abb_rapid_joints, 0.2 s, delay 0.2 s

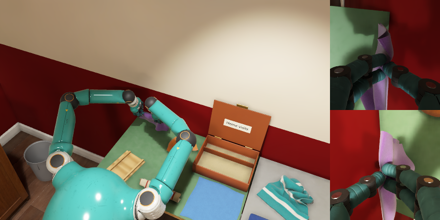R joints 136 39 -85 75 79 -78 -112, 686 1 137, 50 0 -86, -86 0 -50, 0, tips 0 -8 146, 12 4 147, -12 4 147. L joints 143 60 -102 90 -94 65 63, 688 140 136, 52 0 -86, 86 0 52, 0, tips 0 6 145, 12 -6 146, -12 -6 146. Torso joints 298. Base. Camera -461 -559 1336, 68 32 -66, 43 -90 0
T_ROB_R: MoveAbsJ [135.6,39.3,-84.8,75.2,78.6,-77.6,-112.3], vmax, fine, tool0;
T_ROB_R: g_MoveTo 0.0;
T_ROB_R: Set_thumb [0.0,-8.4,145.5];
T_ROB_R: Set_index [11.5,4.3,146.8];
T_ROB_R: Set_middle [-11.5,4.4,146.9];
T_ROB_L: MoveAbsJ [142.8,60.4,-101.6,89.8,-93.9,64.6,62.8], vmax, fine, tool0;
T_ROB_L: g_MoveTo 0.0;
T_ROB_L: Set_thumb [0.0,5.7,145.3];
T_ROB_L: Set_index [11.5,-6.1,146.3];
T_ROB_L: Set_middle [-11.5,-5.7,146.4];
Set_torso [298.4];
Set_base [0.0,0.0,0.0];

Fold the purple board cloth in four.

T_ROB_R: MoveAbsJ [134.4,44.2,-89.0,96.8,69.7,-76.5,-93.5], vmax, fine, tool0;
T_ROB_R: g_MoveTo 0.2;
T_ROB_R: Set_thumb [0.0,9.7,136.2];
T_ROB_R: Set_index [11.5,-9.1,140.3];
T_ROB_R: Set_middle [-11.5,-9.6,139.9];
T_ROB_L: MoveAbsJ [142.7,66.1,-105.9,110.2,-108.2,61.9,82.1], vmax, fine, tool0;
T_ROB_L: Set_thumb [0.0,-10.3,136.9];
T_ROB_L: Set_index [11.5,4.9,140.9];
T_ROB_L: Set_middle [-11.5,7.6,140.1];
Set_base [-0.1,-0.1,0.0];
